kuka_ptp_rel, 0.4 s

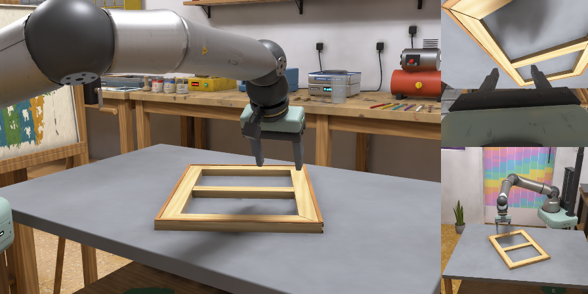R joints 19 69 78 83 -59 54 -17, 627 313 100, 12 46 -88, -96 28 1, 68. Torso joints 503. Camera 630 -633 340, -12 97 -22, 99 12 -2

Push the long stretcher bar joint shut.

PTP_REL {A1 -2.89, A2 7.81, A3 2.37, A4 -17.66, A5 3.22, A6 13.24, A7 -28.42}
